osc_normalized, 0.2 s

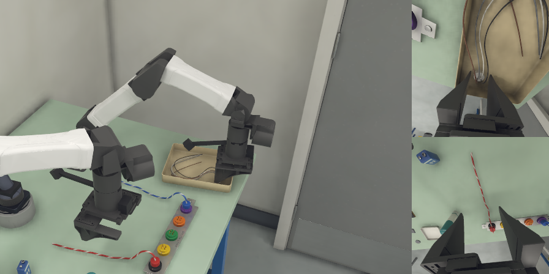R 261 -64 121, -4 1 -100, 4 100 0, 75. L 471 288 24, -1 -1 -100, -15 99 0, 38. Camera 654 -707 955, -17 77 -62, 96 26 5

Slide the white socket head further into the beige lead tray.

[0.000, 0.000, 0.000, 0.000, 0.000, 0.000, -1.00, -0.003, 0.000, -0.029, 0.000, 0.000, 0.000, -0.01]
